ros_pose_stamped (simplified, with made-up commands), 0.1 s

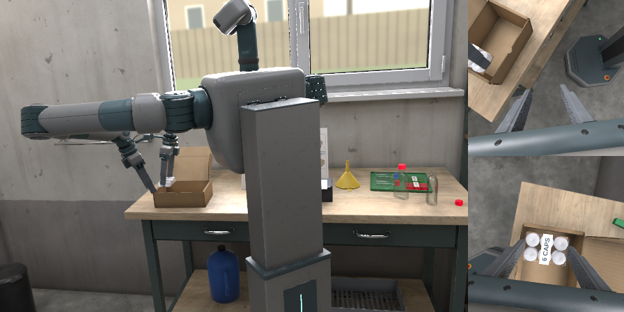R 678 146 121, 12 17 -98, 82 -57 0, 91. L 484 266 161, 1 -34 -94, -100 -3 0, 60. Base. Camera -1075 592 690, 88 -40 -26, -43 -90 -8
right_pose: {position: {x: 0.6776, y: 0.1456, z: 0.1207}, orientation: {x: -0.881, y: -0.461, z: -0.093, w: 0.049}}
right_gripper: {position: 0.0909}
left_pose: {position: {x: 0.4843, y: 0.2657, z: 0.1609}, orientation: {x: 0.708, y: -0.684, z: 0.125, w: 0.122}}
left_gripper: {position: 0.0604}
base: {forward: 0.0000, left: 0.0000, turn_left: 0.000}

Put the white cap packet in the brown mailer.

right_pose: {position: {x: 0.6804, y: 0.1440, z: 0.1034}, orientation: {x: -0.881, y: -0.461, z: -0.093, w: 0.049}}
right_gripper: {position: 0.0800}
left_pose: {position: {x: 0.4844, y: 0.2659, z: 0.1608}, orientation: {x: 0.708, y: -0.684, z: 0.125, w: 0.123}}
base: {forward: 0.0000, left: -0.0002, turn_left: 0.000}
